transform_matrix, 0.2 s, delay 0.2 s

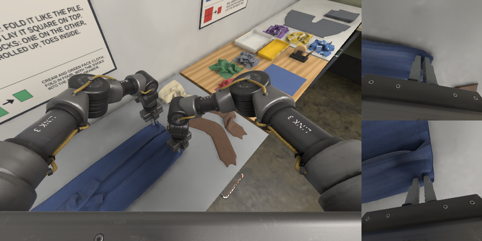R 450 6 850, 0 0 -100, 68 -73 0, 12. L 614 149 849, 0 0 -100, 67 -75 0, 7. Base. Head 0 54. Camera 124 0 1552, 58 0 -81, 0 -100 0
right matrix: 0.734 0.679 -0.003 0.450 0.679 -0.734 -0.003 0.006 -0.004 0.000 -1.000 0.850; gripper: 0.012
left matrix: 0.747 0.665 0.002 0.614 0.665 -0.747 0.001 0.149 0.002 0.001 -1.000 0.849; gripper: 0.007
base: 0.000 0.000 0.000
head: 0.001 0.950

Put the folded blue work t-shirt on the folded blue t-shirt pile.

right matrix: 0.879 0.476 -0.003 0.451 0.476 -0.879 -0.003 0.003 -0.004 0.002 -1.000 0.861; gripper: 0.019
left matrix: 0.564 0.826 0.003 0.616 0.826 -0.564 0.000 0.147 0.002 0.002 -1.000 0.860; gripper: 0.019
head: 0.002 0.949
